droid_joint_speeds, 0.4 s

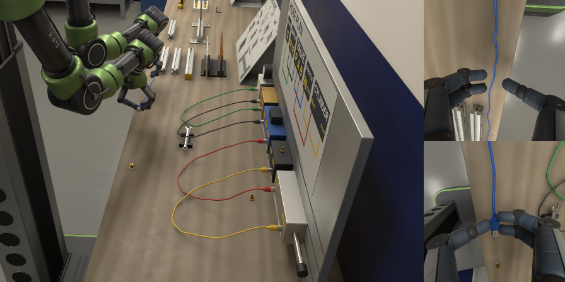R joints -67 17 78 30 -106 71, 236 235 70, 15 2 -99, 99 2 15, 8, tips 0 -12 128, 12 12 130, -12 13 130. L joints 58 -6 103 -28 -112 -65, 228 513 49, 16 0 -99, -99 -1 -16, 22, tips 0 20 130, 12 -19 131, -12 -18 131. Torso joints 733. Base. Camera 447 -996 826, 3 81 -58, 100 1 5

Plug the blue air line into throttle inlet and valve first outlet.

[0.02, -0.60, 0.94, -0.39, -0.16, -0.17, 1.00, 0.000, 0.000, 0.000, 0.000, 0.000, 0.000, 0.000, 0.000, 0.000, 0.00, 0.00, -0.01, 0.00, 0.00, 0.00, 0.83, 0.000, 0.000, 0.000, 0.000, 0.000, 0.000, 0.000, 0.000, 0.000, 0.000, 0.000, 0.000, 0.000]
